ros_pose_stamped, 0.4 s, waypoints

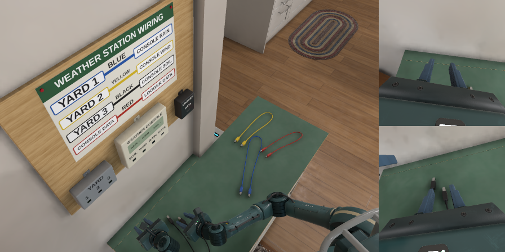R 596 55 43, 82 0 -58, 0 -100 0, 37. L 697 190 86, 81 -8 -58, -11 -99 -1, 37. Base. Camera 257 415 1304, 39 -48 -79, -78 -63 -1
right_pose: {position: {x: 0.5957, y: 0.0550, z: 0.0429}, orientation: {x: 0.888, y: 0.000, z: 0.460, w: 0.001}}
right_gripper: {position: 0.0375}
left_pose: {position: {x: 0.6972, y: 0.1898, z: 0.0858}, orientation: {x: 0.887, y: -0.049, z: 0.459, w: 0.021}}
left_gripper: {position: 0.0375}
base: {forward: 0.0000, left: 0.0000, turn_left: 0.000}

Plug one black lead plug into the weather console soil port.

right_pose: {position: {x: 0.5941, y: 0.0508, z: 0.0088}, orientation: {x: 0.888, y: -0.004, z: 0.459, w: 0.003}}
right_gripper: {position: 0.0315}
left_pose: {position: {x: 0.6966, y: 0.1895, z: 0.0858}, orientation: {x: 0.886, y: -0.048, z: 0.461, w: 0.022}}
base: {forward: 0.0001, left: 0.0000, turn_left: 0.000}
